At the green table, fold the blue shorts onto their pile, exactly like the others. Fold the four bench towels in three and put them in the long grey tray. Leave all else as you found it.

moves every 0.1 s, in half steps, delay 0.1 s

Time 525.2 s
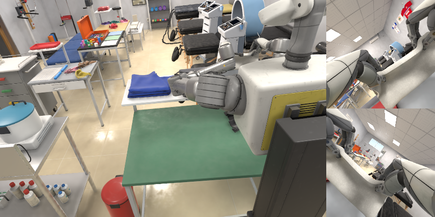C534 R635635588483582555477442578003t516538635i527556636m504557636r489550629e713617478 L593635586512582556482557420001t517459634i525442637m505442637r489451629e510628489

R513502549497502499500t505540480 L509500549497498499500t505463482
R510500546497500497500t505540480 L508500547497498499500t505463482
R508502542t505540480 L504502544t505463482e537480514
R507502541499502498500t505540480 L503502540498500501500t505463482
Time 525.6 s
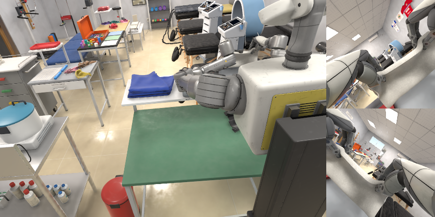C534 R638636598484583553477445580003t516538635i527556636m504557636r489550629e709614483 L596636597512583554482555418001t517459634i525442637m504442636r489451629e518624492

R506504537497502499500t505540480 L501504537t505463482
R505504535497502497500t505540480 L502506534498500501500t505463481
R503508531t505540480 L499510533t505463481
R503512531499500498500t505540481e470494522 L499512531498498501500t505463481
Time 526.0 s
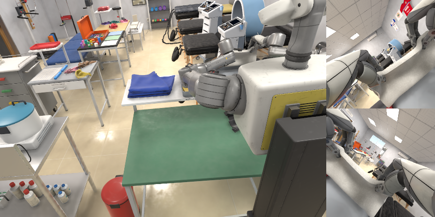C534 R639638606485585551477447581003t516538635i526556636m504557636r489550629e704613487 L597638605512585552482553417001t517459634i525442637m504442636r489451629e524621494

R504516529497500499500t505540481 L498514529t505463482
R503518527t505540480 L500518529498500501500t505463481
R502522525497502499500t505540480 L499520527t505463481
R502524523t505540481 L497522523t505463481
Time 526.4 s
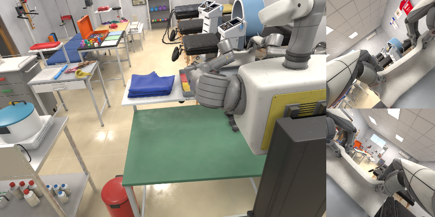C534 R640643613485586549477448582003t516538635i526556636m504557636r489550629e699613490 L598642612511586550481551416001t517459634i525442637m504442636r489451629e532619495

R499524522498500496500t505540481 L496526520498498501500t505463481
R499524518498500496500t505540481 L496524515t505463481
R500516511t505540481 L493518510t505463481
R501510502t505540481 L495510502500500500500t505463481
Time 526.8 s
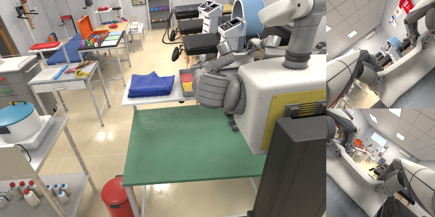C534 R640648617486586548476450583003t516538635i526556636m504557636r489550629e694614493 L598648616511586549482550416001t517459634i525442637m504442636r489451629e538619495

Rt505540481 L495502498t505463481
Rt505540481 Lt505463481
R498498496t505540481 Lt505463481
Rt505540481 Lt505463481
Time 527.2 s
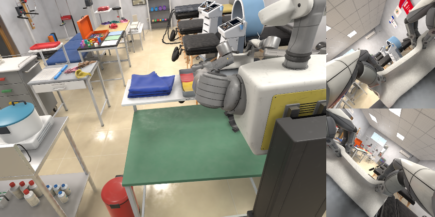C534 R640648618486586549476449583003t516538635i526556636m504557636r489550629e693614493 L598648616511586549481550416001t517459634i525442637m504442636r489451629e539619495

Rt505540481 Lt505463481
Rt505540481 Lt505463481
Rt505540481 Lt505463481
R499502498t505540481 L495502498t505463481
R501506502497500499500t505540481 L495506502t505463481
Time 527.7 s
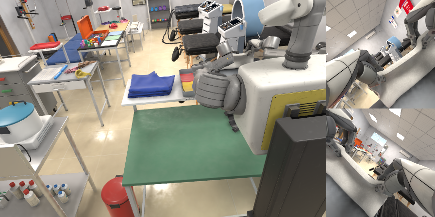C534 R640648618486586549476449583003t516538635i526556636m504557636r489550629e693615493 L598649617511586549481550416001t517459634i525442637m504442636r489451629e540619495

R501512506t505540481 L495512504498498501500t505463481
R500514509t505540481 L495514504t505463481
R501516506t505540481 L495516502t505463481
R499514503499500498500t505540481 L494516501t505463481
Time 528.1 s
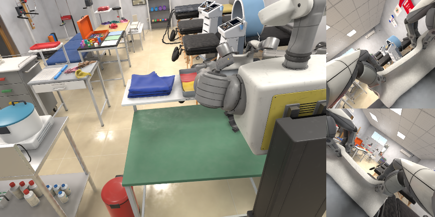C534 R640652620486587547476451584003t516538635i526556636m504557636r489550629e690615494 L598652619510587548482549415001t517459634i525442637m504442636r489451629e545618494

R499514498t505540481 L494516496498498501500t505463481
R498514496497500499500t505540481 L494514492t505463481
R500516491t505540481 L493514485496500502500t505463481
R498514486497500497500t505540481 L494514481496500500500t505463481
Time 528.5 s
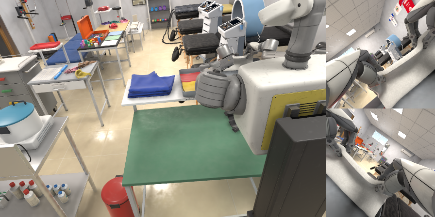C534 R640655620486588546476452584003t516538635i526556636m504557636r489550629e689616494 L598656619510588547482548414001t517459634i525442637m504442636r489451629e548619494

R498514481495500498500t505540481 L493514479496500500500t505463481
R499514478495500498500t505540481 L494516476496498502500t505463481
R498516477497500497500t505540481 L495516474496498502500t505463481
R501516478497500497500t505540481 L495514474496500502500t505463481
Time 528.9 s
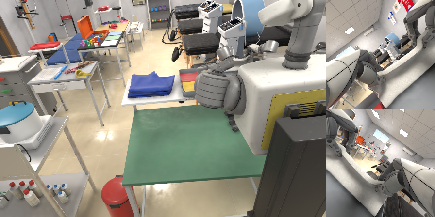C534 R640659617487589544475455585003t516538635i526556636m504557636r489550629e691617493 L598659616509589545482546413001t517459634i525442637m504442636r489451629e544622493

R500516476495500498500t505540481 L495516474494500501500t505463481e488504497
R499516474495502498500t505540481 L494516472494500501500t505463481
R499516472495502498500t505540481 L494516472t505463481
R500516471495500498500t505540481 L494516472496500502500t505463481
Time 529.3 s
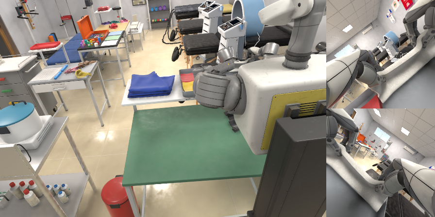C534 R640663612488591541475458587003t516538635i526556636m504557636r489550629e694619491 L598663611509590542481543412001t517459634i525442637m504442636r489452629e539625493

R499514474495500498500t505540481 L494516472495500502500t505463481
R500514476495500498500t505540481 L495514474494500501500t505463481
R500514476495500498500t505540481e504496498 L496514476494500501500t505463481
R500514476t505540481e503498501 L495514478t505463481
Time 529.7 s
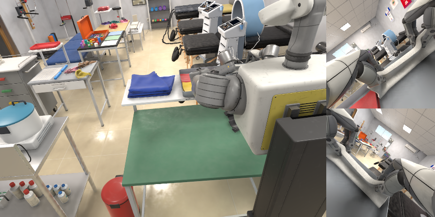C534 R640666607489592538475461588003t516537635i526556636m504557636r489550629e697619489 L598666606509592538481539410001t517459634i525442637m504442636r489452629e535627492

R501514478497500497500t505540481 L495514478496500502500t505463481
R499512478t505540481 L495512478t505463481
R500510480497500497500t505540481 L493512479496500502500t505463481
R500512480495500498500t505540481 L494512481t505463481
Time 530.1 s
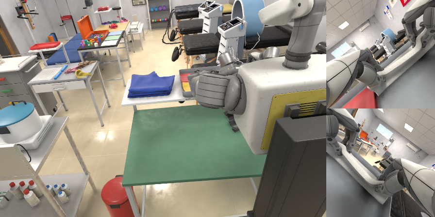C534 R640669604490593536474463589003t516537635i526556636m504557636r489550629e699620488 L598669602508593536480537409000t517459634i525442637m504442636r489452629e532630491

R500510480t505540481 L494510481496500502500t505463481
R501510482497500499500t505540481 L494510483496498502500t505463481
R500508485497502497500t505540481 L495508485t505463481
R501506488t505540481 L495508489498500501500t505463481
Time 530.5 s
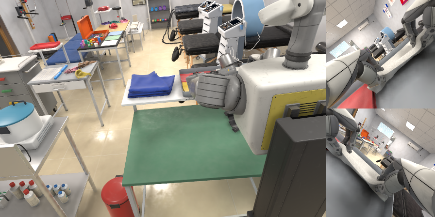C534 R640671600490594534474465590003t516537635i526556636m504556636r489550629e700620487 L598671599507594535481535409000t517459634i525442637m504442636r489452629e531631490

R500502491t505540481 L492504492t505463481
Rt505540481 Lt505463481
Rt505540481 Lt505463481
R501498497t505540481 Lt505463481
Rt505540481 Lt505464482i495524489
Rt503530487i495486493m502494496r500506501 Lt503474488i497516493m502506496r500494501
R500498496t500506496i499505499m502509499r500513502 Lt499497497i500496499m502492499r500481503
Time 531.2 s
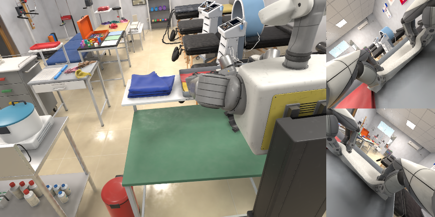C534 R640672600491594533474465590003t516537635i526556636m504556636r489550629e700620487 L598672598508594534480535408001t517459634i525442637m504442636r489451629e530632490

Rt498487499i501520499m502520499r500523502 Lt497515500i500483500m502482500r500477502
R500498496500500500500t497483500i499519500m500518500r500517501 Lt497520500i499480499m501486499r500477501
Rt497483500i499518499m500514500r500510500 Lt497520500i499482498m500486499
Rt499494500i499507499m500505500r500508500 Lt499508500i499493499m500494500
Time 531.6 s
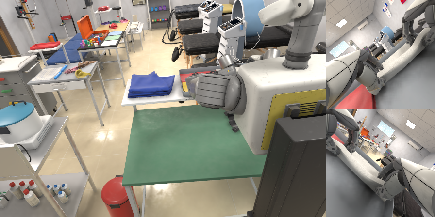C534 R640672600491594533474466590035t514525634i525576636m506576635r489572631e700620486 L597672599507594534480535408033t514474634i525424636m507426635r489424632e530632490

Ri500501500 Lt500501500i500499500
Rt500501500 Lt500498500i500502500
L499496494
R498496495 Lt500499500i500501500
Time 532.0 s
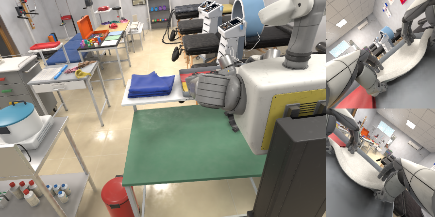C534 R640672600491594533474466590041t514522634i525579636m506579635r489579631e700620486 L598672599507594534480535408041t514478634i525421635m506421636r489421632e530632490

L497496493
R499496494
R498496495 L498496495
R498496495 L499496494
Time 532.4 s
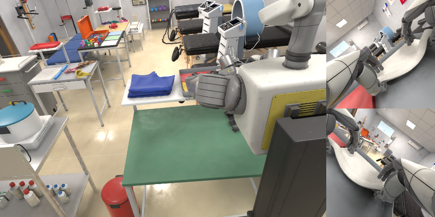C534 R640672599491594533474466590041t514522634i525579636m506579635r489579631e701620486 L598672598507594534480535408040t514478634i525421635m506421636r489421632e530632490

R498496495
R497496493 L498496495
R497496493 L497496493
hold
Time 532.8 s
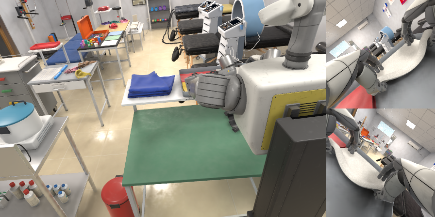C534 R640672598491594533474466590041t514522634i525579636m506579635r489579631e701620486 L598672597507594534480535408040t514478634i525421635m506421636r489421632e529632490

R499496494 L499496494
L499496494
hold
R498496495 L498498495
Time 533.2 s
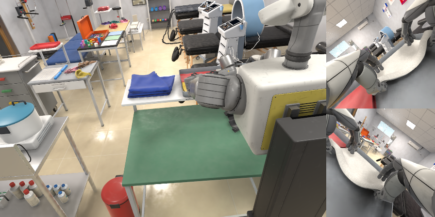C534 R640671598491594533474466590041t514522634i525579636m506579635r489579631e702620486 L598671597507594534480535408040t514478634i525421635m506421636r489421632e529632490

hold
hold
R497498497
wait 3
L496498495
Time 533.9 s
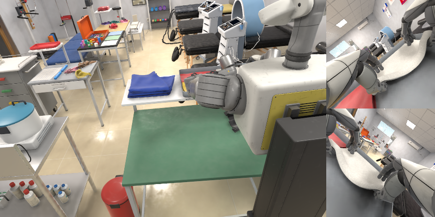C534 R640671598491594533474466590041t514522634i525579636m506579635r489579631e702620486 L598671597507594534480535408040t514478634i525421635m506421636r489421632e529632490

R494496496
L496498495
L496496495
hold
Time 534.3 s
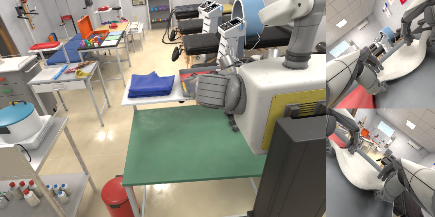C534 R640671598491594533474466590041t514522634i525579636m506579635r489579631e702620486 L597671596507594534480535408040t514478634i525421635m506421636r489421632e528633490

hold
R497498493 L499498494
R498498490 L498498490
R498496486 L498496486e496496502
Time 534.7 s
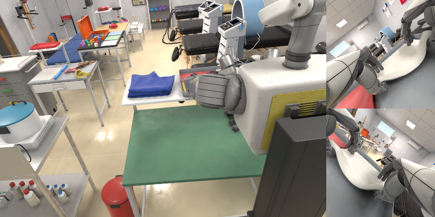C534 R640671597491594533474466590041t514522634i525579636m506579635r489579631e702621485 L598671596507594534480535408040t514478634i525421635m506421636r489421632e527633490

R499494483 L497494484
R498494481 L496494482
R498494481 L498494481
R499494483 L498494481
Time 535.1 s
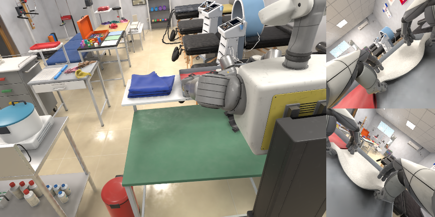C534 R640670594491594533474465590041t514522634i525579636m506579635r489579631e704621484 L597671592507594534480535408040t514478634i525421635m506421636r489421632e525633489

R498494481 L496492482
R497492479 L497492479
R496490480502500499500 L497490479
R497488479 L497490477502500499500
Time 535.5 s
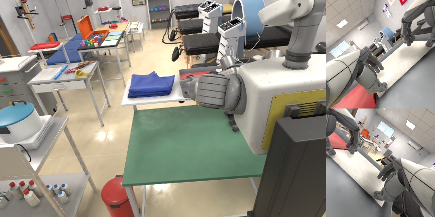C534 R640669590491594534474465590041t514522634i525579636m506579635r489579631e707621482 L597669589507594534480535408040t514478634i525421635m506421636r489421632e522634488

R497488479 L497488477
R497486479501500502500 L497486479
R497482479 L498482481502500499500
R497476479503498501500 L497476479
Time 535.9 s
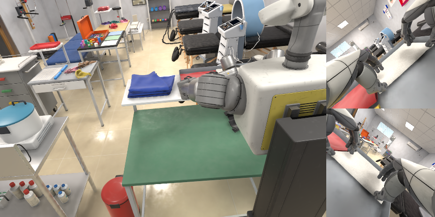C534 R639667586490593534475464590041t514522634i525579636m506579635r489579631e710620480 L597667585508593536481536409040t514478634i525421635m506421636r489421632e519635487

R497470479 L497470479
R497466479e511478500 L497466479
R497464479e511474500 L497464479502500499500e490484507
R497462479502500499500e510478498 L497464479
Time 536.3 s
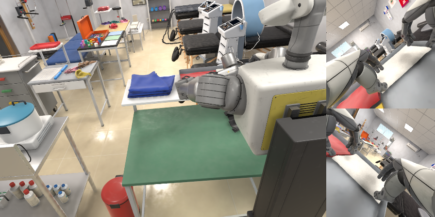C534 R639660583490593536474463589041t514522634i525579636m506579635r489579631e713616478 L597660581508593536481537409040t514478634i525421635m506421636r489421632e516634488

R497462477e510480498 L498462477
R498464475e510480498 L498462475
R498464475e510478498 L498464475
R497460473 L497462473
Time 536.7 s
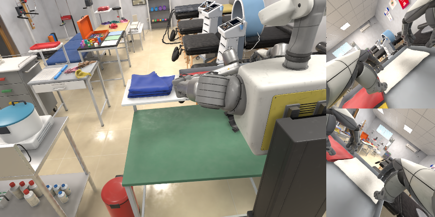C534 R639653578490593536474462589041t514522634i525579636m506579635r489579631e716612476 L597653577508593537481538409040t514478634i525421635m506421636r489421632e513631488

R497462473 L497462473
R498466477 L497468477
R498476481 L499476483
R498488490 L500486489
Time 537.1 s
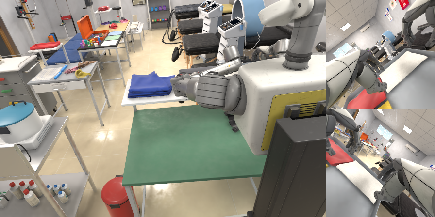C534 R639646574490593536474462589041t514522634i525579636m506579635r489579631e719608475 L597646572508593537481538409040t514478634i525421635m506421636r489421632e511630489

hold
R497498499
hold
hold
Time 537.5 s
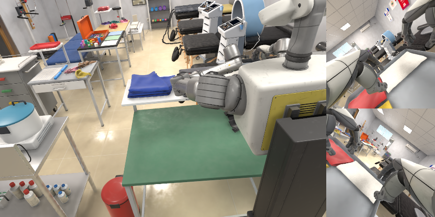C534 R639646574490593536474463589041t514522634i525579636m506579635r489579631e719607475 L597646572508593536481537409040t514478634i525421635m506421636r489421632e511629489

B494498500
B482494500
B470489500
B459484500
